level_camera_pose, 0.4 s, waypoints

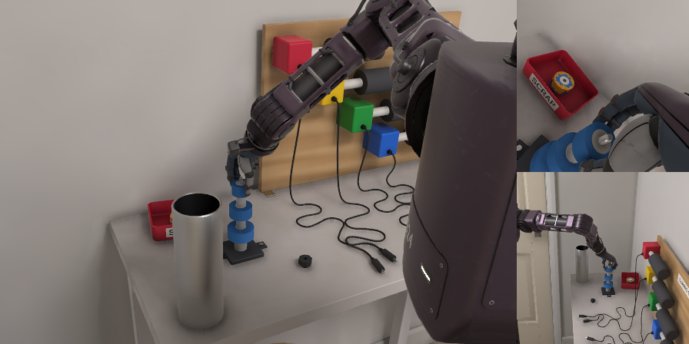R -25 480 903, 0 100 0, -50 0 87, 32, tips 12 16 105, 20 61 105, 5 61 105, -9 36 47, -19 35 43. Base. Camera 642, 1 45 90, 100 -2 0
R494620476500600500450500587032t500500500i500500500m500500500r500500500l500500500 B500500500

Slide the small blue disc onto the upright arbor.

R494618476500600500450500587040t501495500i500505500m500504500r500499500l500500501
